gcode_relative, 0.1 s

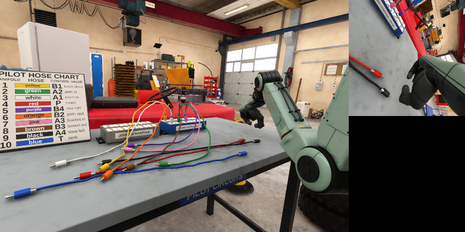R 451 -391 922, -15 -46 -87, 90 -43 7, 12, tips 23 35 129, 23 78 131, 8 53 89, -13 48 79. Camera 133 435 1100, 71 -68 -18, -69 -73 4

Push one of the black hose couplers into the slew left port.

G91 G1 X-10.6 Y-2.2 Z-0.2 A-1.8 B1.1 C0.6 S11.3
